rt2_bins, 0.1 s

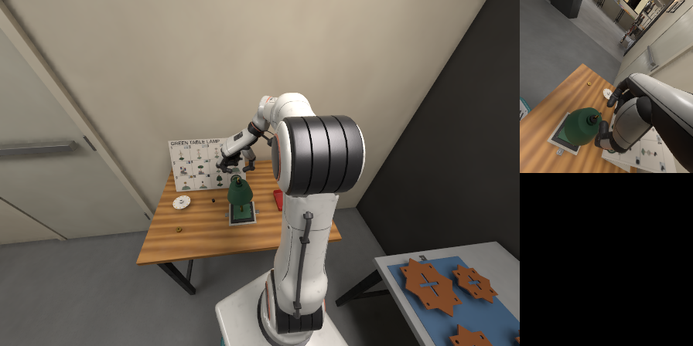R 535 -69 294, 1 1 -100, 37 93 2, 23, tips 24 36 154, 24 98 156, 9 62 105, -14 57 94, -30 55 85. Camera 14 115 797, 64 -36 -68, -49 -87 0

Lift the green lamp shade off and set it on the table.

0 128 128 123 128 127 128 212 128 128 128 128 128 128 128 128 128 128 128 128 128 128 128
